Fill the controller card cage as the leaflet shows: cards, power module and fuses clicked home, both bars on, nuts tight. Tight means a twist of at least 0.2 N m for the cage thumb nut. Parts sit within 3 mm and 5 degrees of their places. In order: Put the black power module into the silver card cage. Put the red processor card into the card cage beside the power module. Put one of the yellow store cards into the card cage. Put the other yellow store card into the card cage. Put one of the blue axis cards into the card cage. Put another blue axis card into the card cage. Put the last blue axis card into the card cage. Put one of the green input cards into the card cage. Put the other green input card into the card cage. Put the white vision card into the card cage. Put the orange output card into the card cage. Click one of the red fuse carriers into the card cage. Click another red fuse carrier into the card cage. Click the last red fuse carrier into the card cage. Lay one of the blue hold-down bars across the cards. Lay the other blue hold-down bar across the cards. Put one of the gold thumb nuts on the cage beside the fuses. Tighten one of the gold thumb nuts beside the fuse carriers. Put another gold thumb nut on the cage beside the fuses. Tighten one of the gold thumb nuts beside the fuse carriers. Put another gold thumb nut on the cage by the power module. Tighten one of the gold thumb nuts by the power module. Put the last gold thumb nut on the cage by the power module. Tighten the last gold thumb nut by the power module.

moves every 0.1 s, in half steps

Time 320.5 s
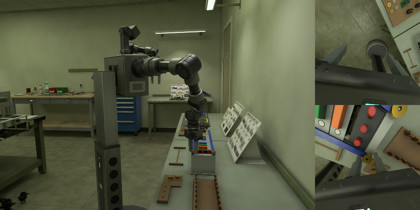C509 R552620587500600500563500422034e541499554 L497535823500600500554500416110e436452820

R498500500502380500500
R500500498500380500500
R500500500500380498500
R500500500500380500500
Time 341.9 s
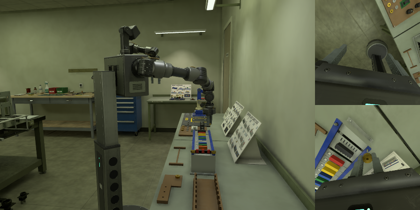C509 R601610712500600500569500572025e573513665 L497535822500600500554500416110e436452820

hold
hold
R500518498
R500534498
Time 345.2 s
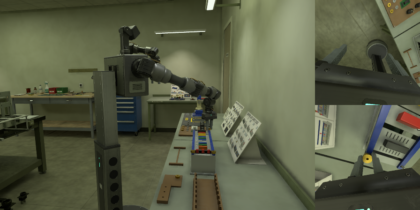C509 R600619712500600500404500471025e566535666 L497535823500600500554500416110e436452820

R500504502500618500500
R500504502500616500500
R500504502502616500500
R500504500502618500500
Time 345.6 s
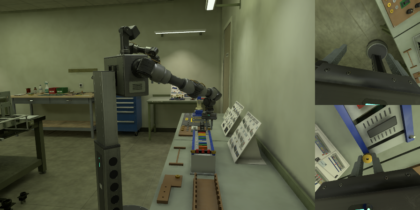C509 R600620712500600500412500548025e565537666 L497535822500600500554500416110e436452820

R500504500500618500500
R500504500500618500500
R500504500500618500500
R500504500502610500500
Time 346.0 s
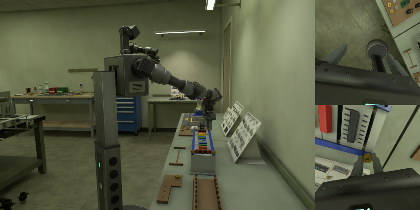C509 R600620712500600500473500596025e564539666 L497535823500600500554500416110e436452820

R500504500502574500500
hold
R500504502500508500500
hold
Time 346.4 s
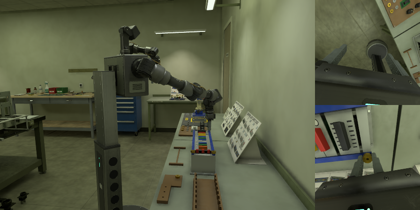C509 R600620712500600500505500600025e564540665 L497535823500600500554500416110e436452820

hold
hold
R500504500500536500500
R500504500500572500500
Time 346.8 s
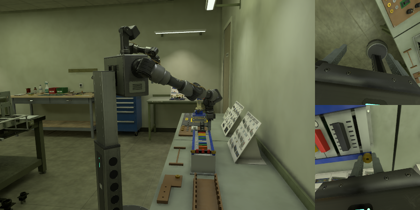C509 R600620712500600500513500599025e563541665 L497535823500600500554500416110e436452820

R500504500502592500500
R500504500502588500500
R500504500500560500500
R500504502500526500500
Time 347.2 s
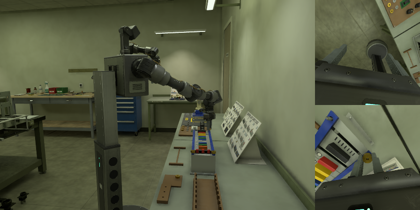C509 R600620712500600500563500578025e562543665 L497535823500600500554500416110e436452820

hold
hold
R500502500500500500510
R500500500500494500500
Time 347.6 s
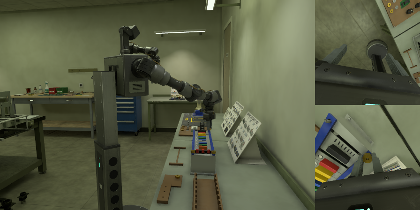C509 R600620712500600500565500576030e562543665 L497535822500600500554500416110e436452820

R502500500500456500500
R502498500500414500500
R500498500500388500500
R498498500500384500500
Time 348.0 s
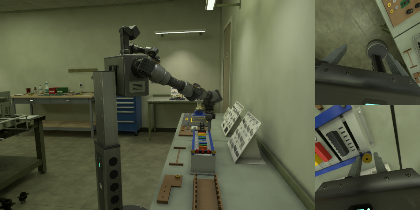C509 R601620712500600500522500598035e563541665 L497535823500600500554500416110e436452820

R500498500500382500500
R500500500500382500500
R500500500500382500500
R500500500500384500500
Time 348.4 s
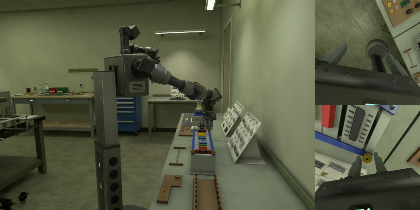C509 R601620712500600500444500583035e564539666 L497535823500600500554500416110e436452820

R500498498500384500500
R500498498500384500500
R500498500500382500500
R500500500500382500500
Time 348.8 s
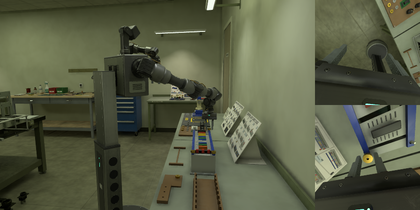C509 R601619712500600500402500518035e565537666 L497535823500600500554500416110e436452820

R500500500500384500500
R500500500500382500500
R500498500500382500500
R498500500500384500500
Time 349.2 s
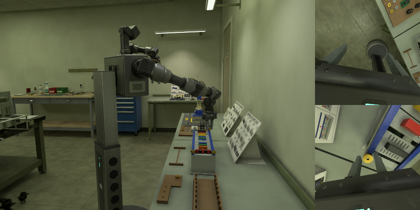C509 R601620712500600500419500441035e566534666 L497535823500600500554500416110e436452820

R500500500500384500500
R500500500500382500500
R500500500500382500500
R500500500500384500500
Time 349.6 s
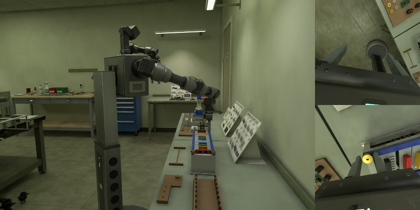C509 R601620712500600500486500401035e567532667 L497535823500600500554500416110e436452820

R500498500500384500500
R498500500500382500500
R500500500502384500500
R500500500502382500500
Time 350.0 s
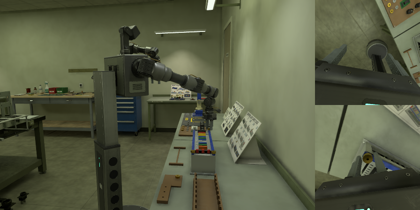C509 R600620713500600500562500421035e568529667 L497535823500600500554500416110e436452820

R500500498500382500500
R500498500500390500500
R500498500500428500500
hold
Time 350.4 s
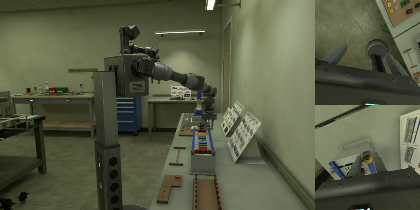C509 R600620712500600500598500480035e569526667 L497535823500600500554500416110e436452820

hold
R500500498500500500466
hold
hold
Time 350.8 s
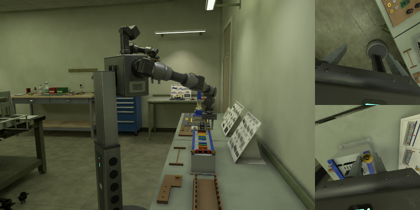C509 R600620712500600500598500483027e569526667 L497535823500600500554500416110e436452820

hold
R500500500500508500500
R500500500500546500500
R500500500500588500500
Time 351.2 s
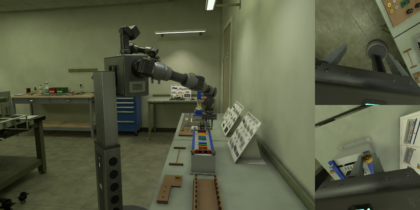C509 R600620712500600500596500472026e569527667 L497535823500600500554500416110e436452820

R500500500500614500500
R500500500500620500500
R500500500500620500500
R500500500500618500500
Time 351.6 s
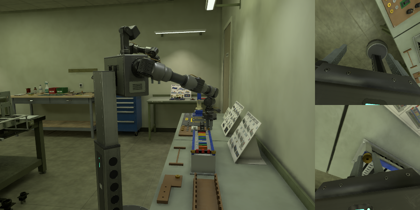C509 R600620712500600500547500412026e568530667 L497535823500600500554500416110e436452820

R500500500500618500500
R500500500500620500500
R500500500500618500500
R500500500500618500500
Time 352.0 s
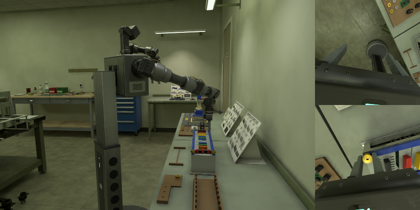C509 R600620712500600500469500405026e567532666 L497535823500600500554500416110e436452820

R500500500500620500500
R500500500500620500500
R500500500500618500500
R500500500500618500500
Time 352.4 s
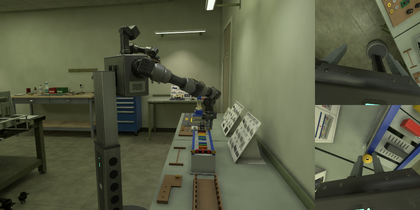C509 R600620712500600500409500458026e566535666 L497535823500600500554500416110e436452820

R500500500500618500500
R502500500500618500500
R502500500500618500500
R502500500500618500500
